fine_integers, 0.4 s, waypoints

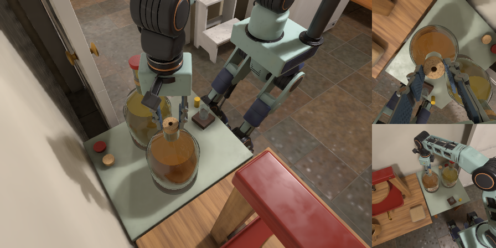R 587 199 330, 0 0 -100, 83 -56 0, 40. Base. Camera 744 484 790, -33 -46 -83, -82 57 1
58683,19889,32955,-27765,-14643,-26,4039,0,0,0

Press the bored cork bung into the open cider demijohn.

58665,19900,31565,-27773,-14638,-33,3111,-11,2,0
